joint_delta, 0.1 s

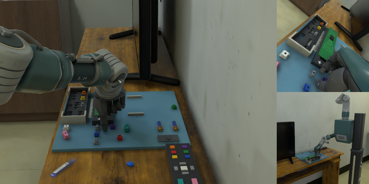R joints 50 58 -79 103 93 -39 -46, 447 -121 28, 1 6 -100, 25 97 6, 7, tips 15 31 124, 15 61 125, 6 44 74, -10 40 66, -21 39 60. Torso joints 626. Base. Camera 253 -1047 516, 27 88 -39, 95 -30 -1

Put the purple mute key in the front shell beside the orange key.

R513509509513503485515501t499500500i500503501m500500500r500500500l500500500 B500500500
